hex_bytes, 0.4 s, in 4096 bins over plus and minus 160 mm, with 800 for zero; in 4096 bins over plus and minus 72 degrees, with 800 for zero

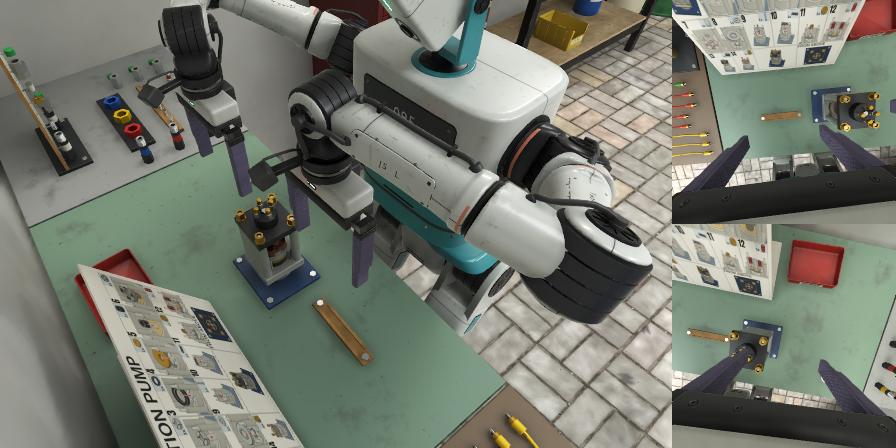R -212 565 620, 0 100 0, -64 0 77, 128. L -17 554 423, 0 100 0, -64 0 77, 128. Base. Camera 815, -1 76 65, 100 1 0

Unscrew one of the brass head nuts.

8027F57F88008008000007FB7FC8038008008000008A47FE77C
